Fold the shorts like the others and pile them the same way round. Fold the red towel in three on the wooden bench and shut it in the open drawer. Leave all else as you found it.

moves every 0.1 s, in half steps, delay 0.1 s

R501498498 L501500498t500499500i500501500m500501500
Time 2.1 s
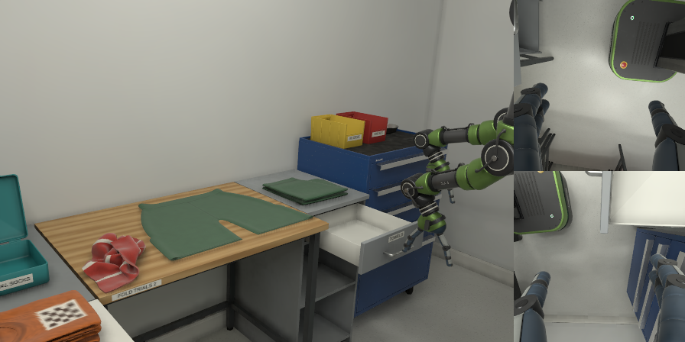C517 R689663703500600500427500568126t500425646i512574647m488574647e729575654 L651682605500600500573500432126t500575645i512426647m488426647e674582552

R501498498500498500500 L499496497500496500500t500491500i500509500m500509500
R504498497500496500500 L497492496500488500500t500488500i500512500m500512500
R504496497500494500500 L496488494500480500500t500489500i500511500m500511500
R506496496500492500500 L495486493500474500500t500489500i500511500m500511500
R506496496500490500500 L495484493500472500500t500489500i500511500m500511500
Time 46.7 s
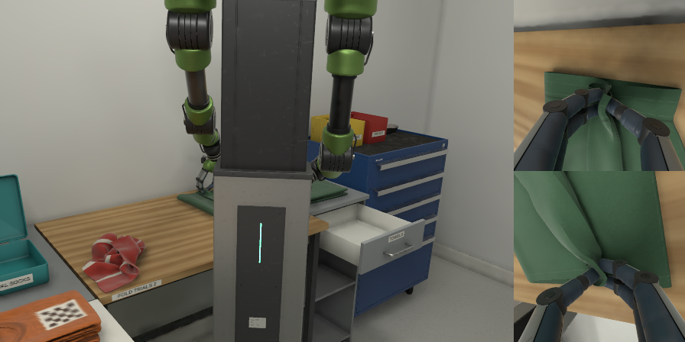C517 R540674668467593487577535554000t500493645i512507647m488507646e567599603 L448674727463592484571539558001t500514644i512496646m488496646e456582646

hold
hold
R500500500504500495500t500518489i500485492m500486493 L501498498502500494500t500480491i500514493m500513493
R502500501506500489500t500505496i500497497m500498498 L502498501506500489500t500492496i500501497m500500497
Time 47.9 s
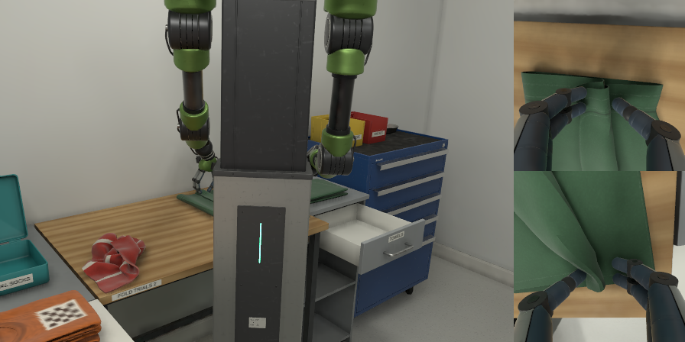C517 R541674670490599498582509557033t500474645i512525647m488525647e566600597 L449674729487599496577512562033t500525645i512476646m488475647e451586639

R504500501514500477500 L504498501517500474500m500501500
R504500501512500477500 L506500502516500476500
R503498503511500478500 L505500504514500475500
R504500501511500478500 L505500504514500477500
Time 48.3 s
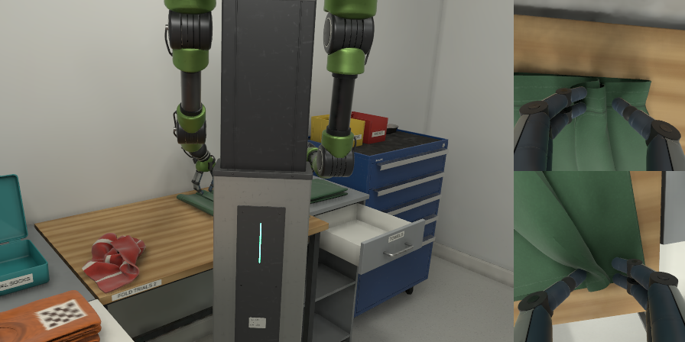C517 R542674670503600505582495557033t500474645i512524647m488525647e566600593 L451674730501600505578496563032t500525645i512476646m488476647e449588636

R503500503510500482500 L506500502513500479500
R504500501509500484500 L504500501512500483500
R502498501508500490500 L504500499508500488500
R503498499
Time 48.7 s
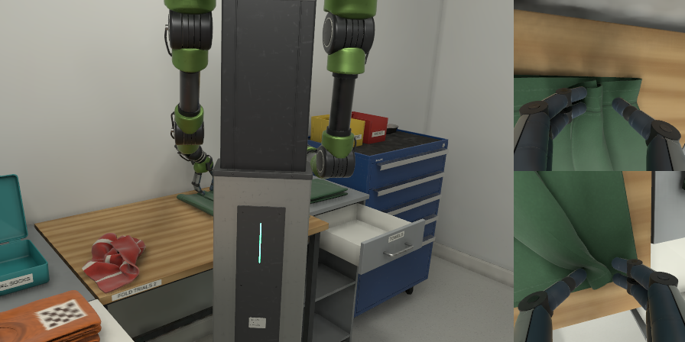C517 R543674671512599510581484557033t500474645i512524647m488525647e566600592 L451674731511599512577484562032t500525645i512476646m488476647e447589634

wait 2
Li500501501
hold
R503500499 L504498501
R506502502 L508498502
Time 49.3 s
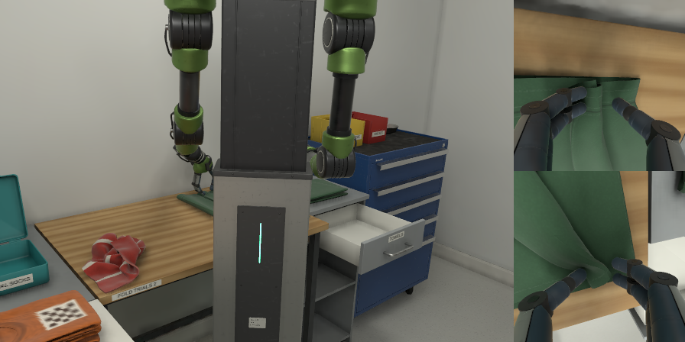C517 R543674671513599511581483556033t500474645i512524647m488525647e566600591 L451674731512598512577483562032t500525645i512475647m488476647e447589634

R511502506498500499500 L513498506503500499500
R514502509 L516498509503500497500
R518502510 L517498512i500501499
R517502512 L517498512
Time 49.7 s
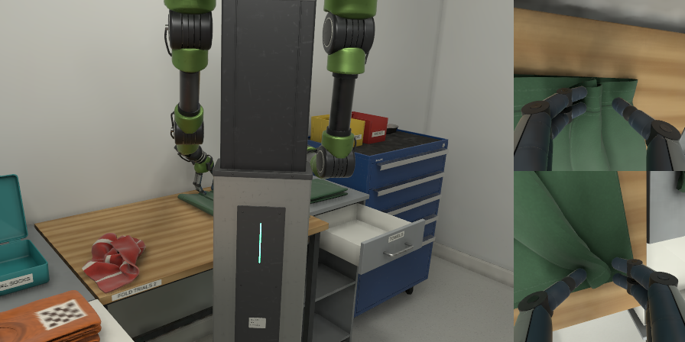C517 R544675672513599510581483557033t500474645i512524647m488525647e565600593 L453674732513598513576481562032t500525645i512476647m488476647e447588636

R519500513 L519498513i500501499
R519500513t500501501 L521498513501500498500
R521500513 L521500513
R519500513 L519500513503500499500
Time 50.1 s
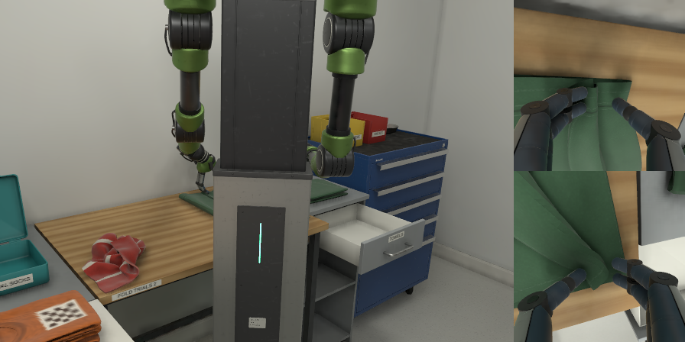C517 R547675674513599510581483557034t500474646i512524647m488525647e565600595 L456674734514598513576481562032t500525645i512476646m488476647e448587638

R519500513t500502500 L518500510
R517500512 L516498509503500499500
R514500509t500502499 L512498508
R509502505
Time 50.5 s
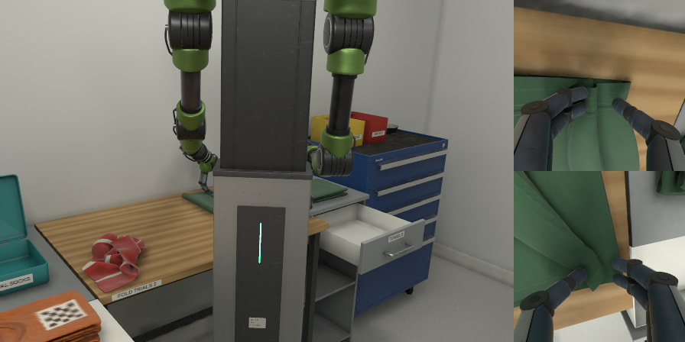C517 R550675677513599510581483557033t500475646i512524647m488525647e565600597 L459674736514598514576480562032t500525645i512476646m488476647e449585640

hold
hold
hold
R502498501503500499500 L504498499i500500501
R504496501 L506496500
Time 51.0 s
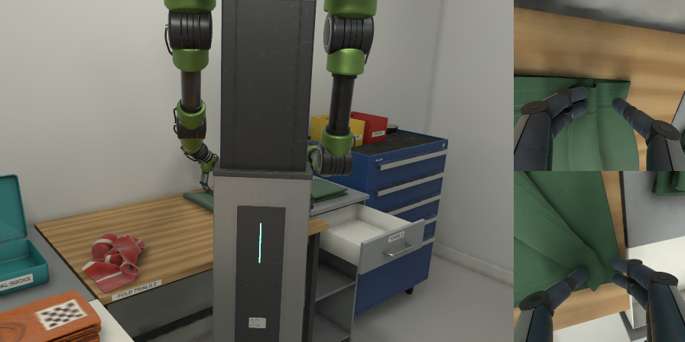C517 R551675677513599510581483557032t500475645i512524647m488525647e565600597 L459674737515598514576480562032t500525645i512476646m488476647e449585641

R505496504 L508496502501500498500
R507498504 L508496502
R509498505 L509498505
R509498505t500499500 L509498505503498499500i500500499
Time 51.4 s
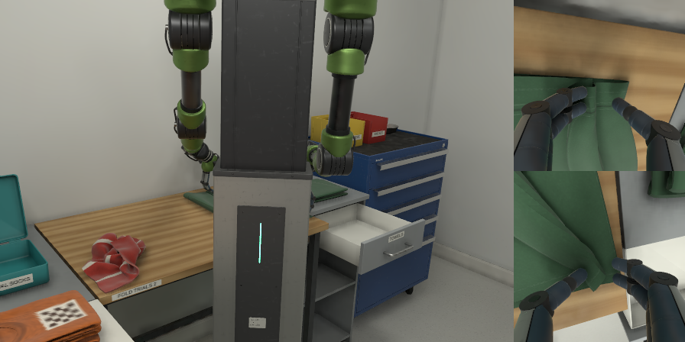C517 R552674678514598511581482557032t500476645i512524647m488525647e566600597 L461673738515598514576479562032t500525645i512476647m488476647e449585641

R511498506t500499500 L511498506
R511500506 L511498506503500497500
R513500506t500501500 L511498506
R513500506 L510498508
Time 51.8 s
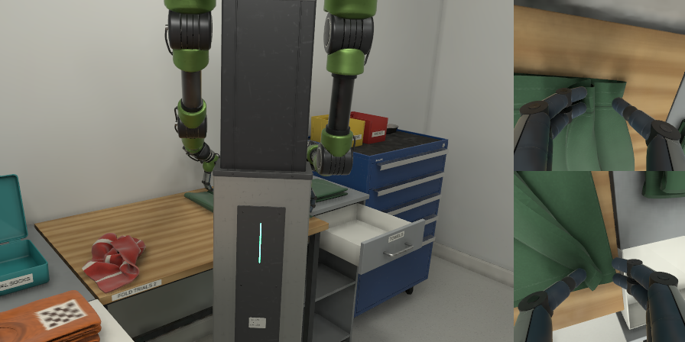C517 R553674679514598511581483556034t500474645i512524647m488525647e566600598 L462673739516597516576477562032t500525645i512476646m488476647e449584643

R510500508 L511498506501500498500
R510500508 L511498506
R511500506 L511498506503500499500
R510500503 L509498505
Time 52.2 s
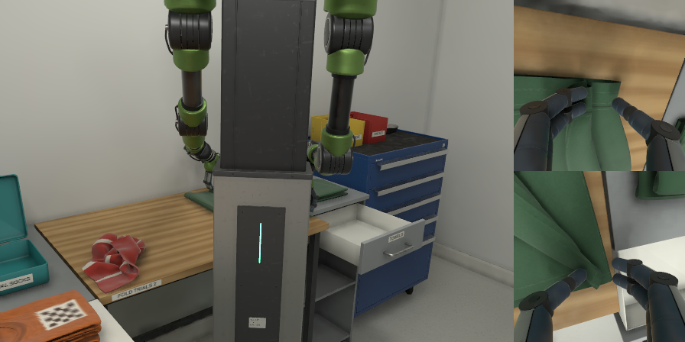C517 R554674680514598511581482557033t500475645i512524647m488525647e566600599 L463673740517597516575477561032t500525645i512476646m488476647e450583644

hold
R504498501 L504498499501500498500i500501501
hold
Lm500500499
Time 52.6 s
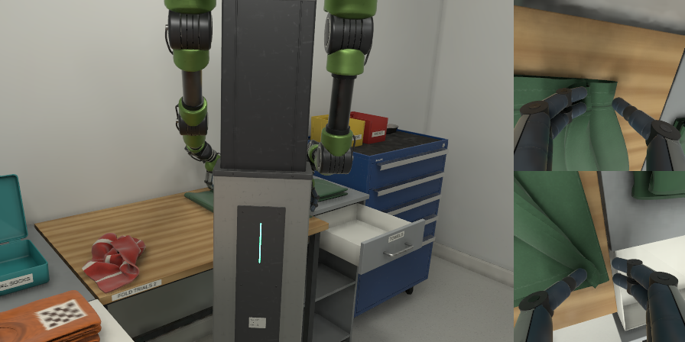C517 R555674681514598511581482556033t500475645i512524647m488525647e566600600 L464673741518597517575476561032t500525645i512476647m488476647e450582645

R501500498
hold
hold
Li500499500m500500501
R499500497
Lm500500501
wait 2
R503500499 L503498499
R506500502 L506498502i500499499
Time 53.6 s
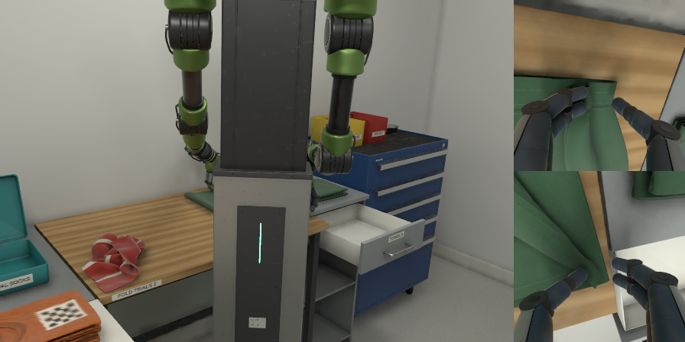C517 R555674681514598511581482556032t500475645i512524647m488525647e566600600 L465673741518597516575476561032t500525645i512476647m488476647e450582645

R509498505 L509498505503500499500
R511498506 L511498506
R512498508 L511498506
R512500508 L513496506503500499500
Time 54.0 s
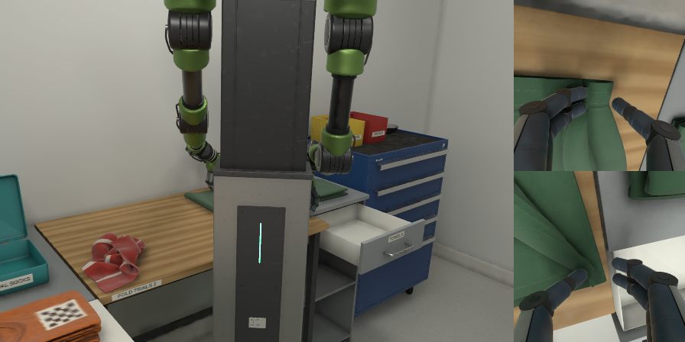C517 R557674682514598511581482556032t500475645i512524647m488525647e566600601 L466673742519597517575475561033t500525645i512475646m488476647e450581647

R514500509 L512496508503500497500
R514500509 L512496508i500501501
R514500509 L512496508503500497500
R512500508 L513498506503500497500
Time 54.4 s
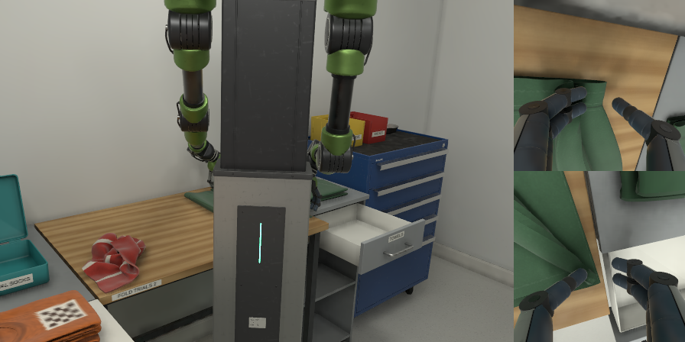C517 R559675684514598511581482556033t500475645i512524647m488525647e566599603 L468673744520596519575473561033t500525645i512476647m488476647e450580649

R512500508 L514496509
R512498508 L514496509503500497500
R515498507 L515496507503500497500
R515500507 L513498506503500497500
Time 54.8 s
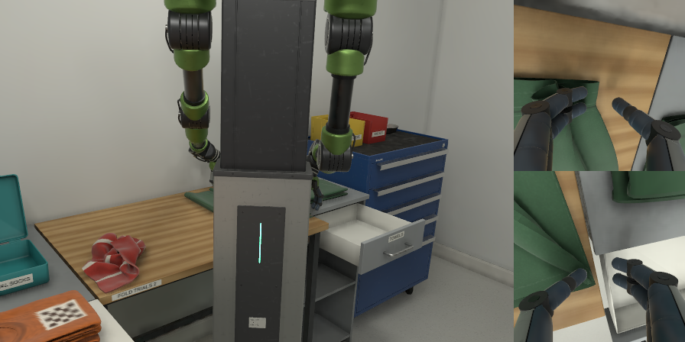C517 R561674685514598511581483557033t500475646i512524647m488525647e567599604 L470673746522596520574471560032t500525645i512476647m488476647e451577652

R513500506 L513496506503500497500
R511500506 L511496504
R509498505 L511496504503500497500
R507498504 L508496501e500450546
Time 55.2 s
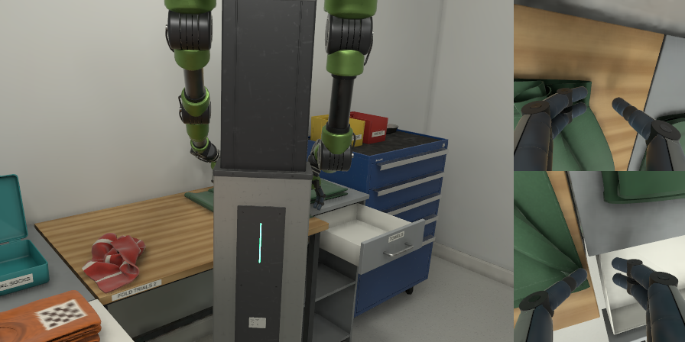C517 R562675687514598511581482556032t500475645i512524647m488525647e567599605 L472673747523595521574469560032t500525645i512476647m488476647e451574655

L506496500e498454544
Le499468529
hold
hold
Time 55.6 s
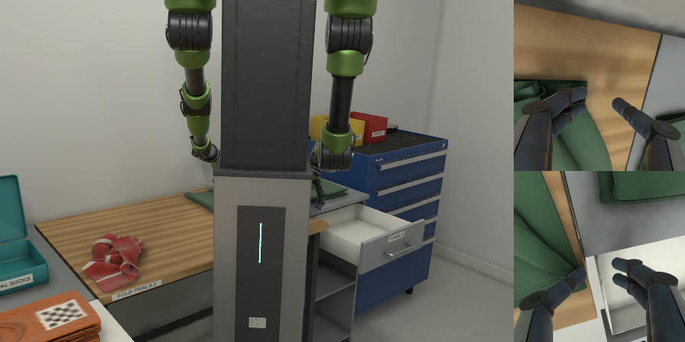C517 R563675687514598511581482556032t500475645i512524647m488525647e567599606 L473673748524595522573468560032t500525645i512476647m488476647e451568661

L500494494
R501500498 Le500500500
hold
hold
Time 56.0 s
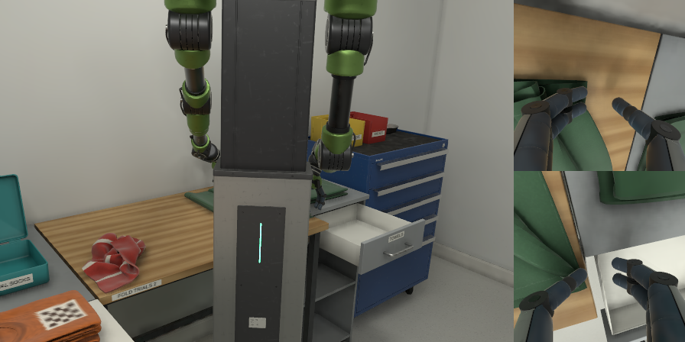C517 R563675687514598511581482556032t500475645i512524647m488525647e567599606 L473673748524595522574468560032t500525645i512476647m488476647e451567661

hold
R501498498
hold
hold
R501498498
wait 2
R499490497t500505500i500494500m500495500 L500492494t500496501i500506500m500506500e503546459
R495482496 L498482487497500501500e505582420
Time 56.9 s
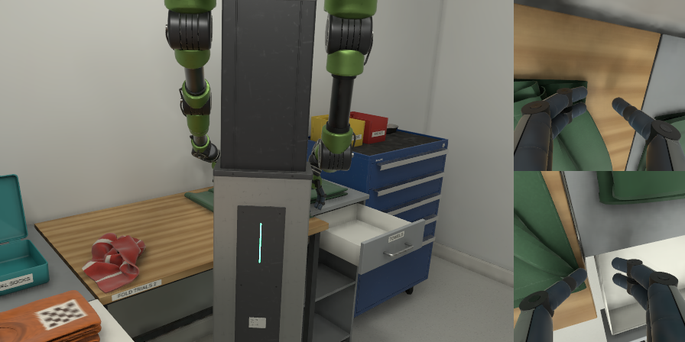C517 R563675687514598511581482556032t500475645i512524647m488525647e567598606 L473673748524595522574468560032t500525645i512476647m488476647e451567661

R493476496501500503500t500505500i500494500m500495500 L497476478497500503500t500495500i500506500m500506500e507590408
R491472495t500505500i500494500m500494500 L495468471496500505500t500494500i500506500m500506500
R487466494503500503500t500505500i500494500m500495500 L494462467496500507500t500494500i500506500m500506500
R482462496503498503500t500505500i500494500m500494500 L492460460493500508500t500494500i500506500m500506500
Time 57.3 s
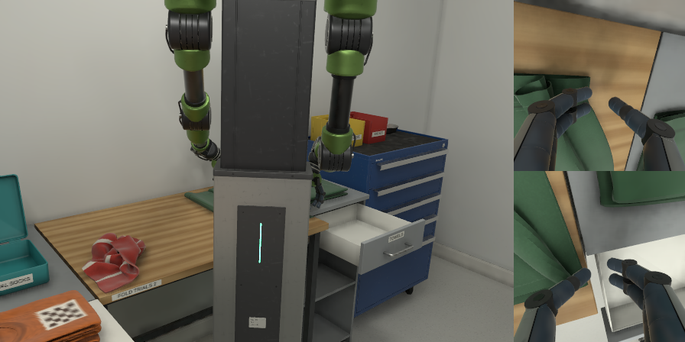C517 R562671687513598512581483556020t500481645i512518647m488519647e567599605 L472671746523595520574470560020t500520646i512483647m488483647e452580648

R474464496503498503500t500505500i500494500m500494500 L490466453493500508500t500494500i500506500m500506500
R468470496503498505500t500505500i500494500m500494500 L487472443493498508500t500494500i500506500m500506500
R460476495501498504500t500505500i500494500m500494500 L485478436493500508500t500494500i500506500m500506500
R451480496500498506500t500505500i500494500m500494500 L483482429494500506500t500494500i500506500m500506500
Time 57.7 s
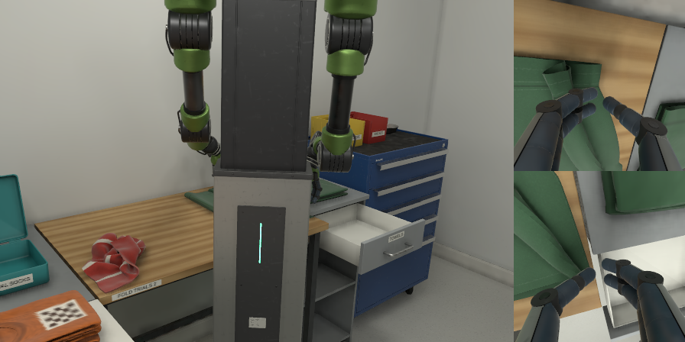C517 R558665686511599513581483557006t500488645i512510647m488511647e566599603 L470665737518597516575476561004t500512646i512491647m488491647e453590633

R439482499500498506500t500505500i500495499m500494499 L483484423494500506500t500498499i500502499m500502499
R430484500502498507500t500501499i500498499m500498499 L484486419494500506500t500492496i500507497m500507497
R423484504502496507500t500507497i500493497m500494497 L484488413494500506500t500485492i500513494m500512494
R417486504t500514493i500488495m500489495 L485488411494500506500t500479488i500518491m500517491
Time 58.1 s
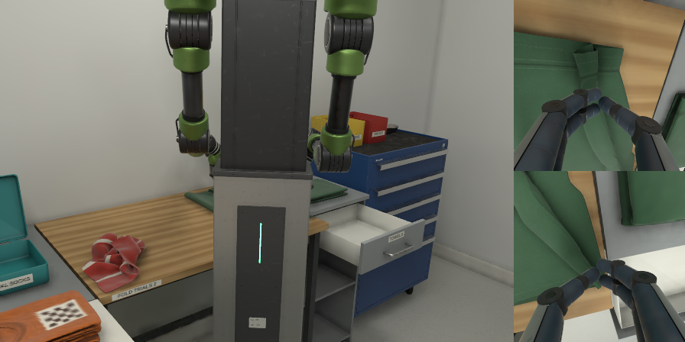C517 R548663686507599514580486558000t500493645i512505646m488506646e565599603 L468662725514598513576481562000t500505644i512496646m488496646e453595620

R413488507500496506500t500521488i500482491m500483492 L486490407494500506500t500484492i500513494m500513494
R411490509500498506500t500515491i500487493m500488494 L488492408492500506500t500492496i500507497m500507497
R414492512501498509500t500508496i500493496m500494497 L492494409492500506500t500499500i500502500m500501500
R418496513502498507500t500501500i500498499m500499500 L496498410492500506500t500502501i500499500m500499501
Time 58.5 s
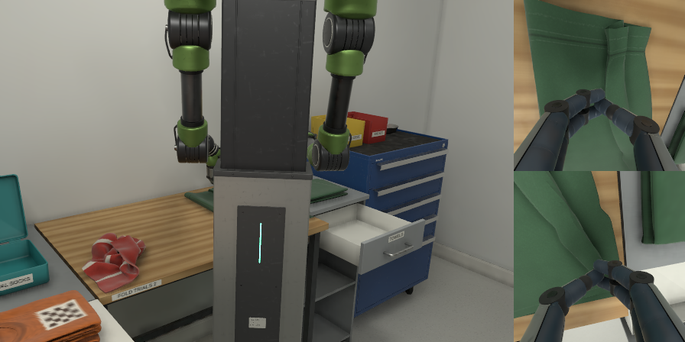C517 R536661688505599514580488559000t500497643i512501645m488502645e563599605 L466661712511599510577485563000t500503643i512498645m488498645e454598610

R422498514500496506500t500497501i500501500m500502501 L501500414494500506500
R425502517500496506500m500502501 L504504417494500506500t500501500
R426506520500496506500 L507508420493502508500
R429508523500498506500 L509514423494502506500
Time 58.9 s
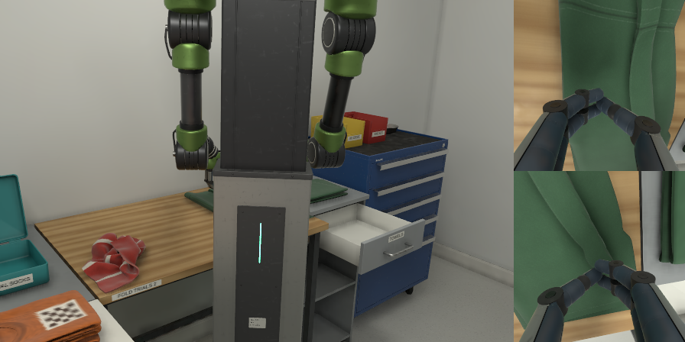C517 R521661690501599514579491561000t500494644i512503646m488504646e559597611 L466661697507600506577491563000t500505644i512497646m488497646e456600595

R431512524500498506500 L512518426494500506500
R436514523500498506500 L513520428496500507500
R437516524501496504500 L514522433496500507500
R442516523501496504500m500499500 L514522437496500505500
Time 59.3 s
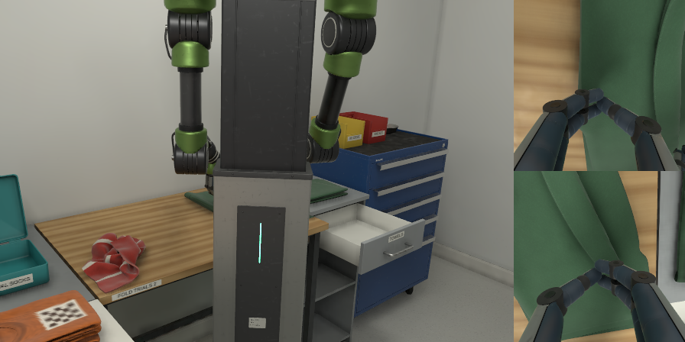C517 R511663694498599514579493561000t500494644i512503646m488504646e555595617 L467664686504600503577495563000t500505644i512497646m488497646e456600587

R446516524 L515522442496500505500t500499500
R453514520501498504500 L514518450
R470510513 L509512465497500503500
R485504506t500501500
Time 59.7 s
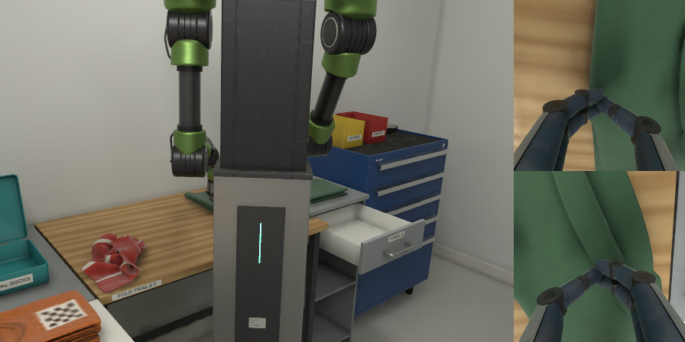C517 R501666698496599514578494563000t500494644i512503646m488503646e551592624 L469667677501600501578499563000t500505644i512497646m488497646e456600579

Ri500499500 L502502492
hold
Li500501500m500501499
Rt500501500
R499504496 L503502497t500499500i500502500
